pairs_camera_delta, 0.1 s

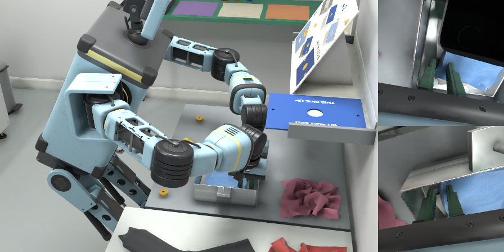R 177 198 1568, 0 77 64, -98 -13 15, 20. L 192 154 1638, -5 90 44, -98 -12 14, 20. Base. Camera 1041, -2 -84 -53

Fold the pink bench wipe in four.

R: position x=+0 y=-2 z=-1 rotation rx=+0.0 ry=+0.1 rz=+0.0 | L: position x=+0 y=-2 z=-1 rotation rx=+0.1 ry=+0.1 rz=-0.2 | base forward=+0 left=+0 turn_left=+0.0
